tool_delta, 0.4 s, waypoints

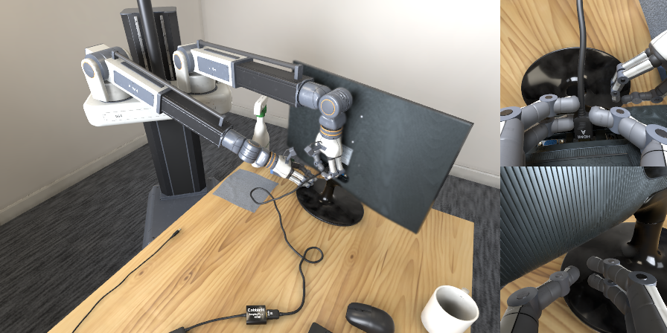R 212 645 804, 90 44 -8, -8 0 -100, 9, tips 0 -14 145, 12 12 147, -12 12 147. L 227 552 713, 3 100 7, -43 -5 90, 11, tips 0 14 128, 12 -12 129, -12 -16 131. Camera 680, -1 59 81, 100 1 0

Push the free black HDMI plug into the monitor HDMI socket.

R486500505501498501507t500499500i500501500m500514505 L488501501500500499489t500486491i500510494m500515493
